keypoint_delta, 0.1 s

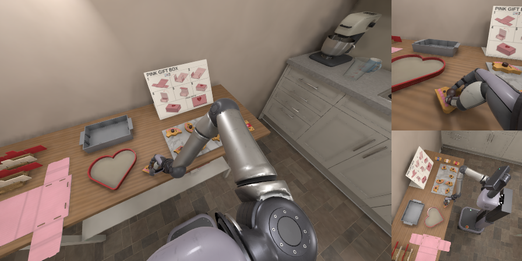R -226 627 263, -68 71 -17, -25 0 97, 9, tips 12 23 104, 13 51 106, 5 37 58, -8 34 52. Base. Camera 660, 0 79 62, 100 0 0

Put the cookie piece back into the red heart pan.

R499473500499499508503499491t501505499i501496499m500500498r500501498 B500500500
